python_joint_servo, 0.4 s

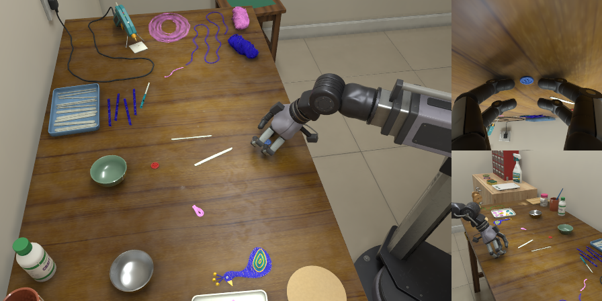R joints 76 11 11 0 -56 -90, 209 -621 760, 14 -55 -83, 97 25 0, 33, tips 18 -24 130, 18 24 129, -18 25 131, -18 -25 131. Torso joints 632. Camera 822 -301 1521, -52 -37 -77, -59 81 1
arm.servo_j([1.323, 0.011, 0.011, 0.008, -0.972, -1.577])
arm.gripper.move(0.033)
arm.move_thumb(0.018, -0.024, 0.130)
arm.move_index(0.018, 0.024, 0.129)
arm.move_middle(-0.018, 0.025, 0.131)
arm.move_ring(-0.018, -0.025, 0.131)
torso.move(0.632)

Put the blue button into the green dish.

arm.servo_j([1.324, 0.009, 0.009, 0.010, -0.954, -1.578])
arm.gripper.move(0.026)
arm.move_thumb(0.018, -0.019, 0.130)
arm.move_index(0.018, 0.019, 0.130)
arm.move_middle(-0.018, 0.019, 0.131)
arm.move_ring(-0.018, -0.019, 0.131)
